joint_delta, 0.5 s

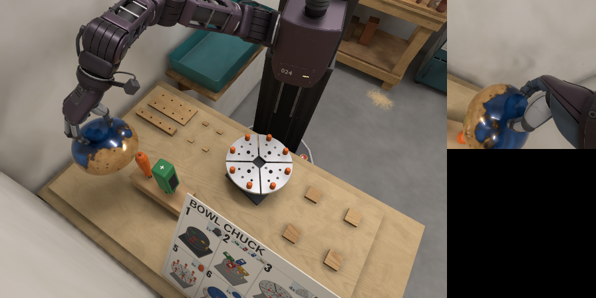R joints 131 43 -120 58 90 -77 41, 604 -378 334, 0 0 -100, 86 -51 0, 44, tips 13 9 105, 20 65 105, 5 65 105, -8 35 47, -18 35 43. Torso joints 623. Base. Camera 850 -12 854, -49 -15 -86, -32 95 2

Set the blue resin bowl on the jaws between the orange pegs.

R622432409723568482732485t501516498i499492499m500493499r500500500l500500500 B500500500
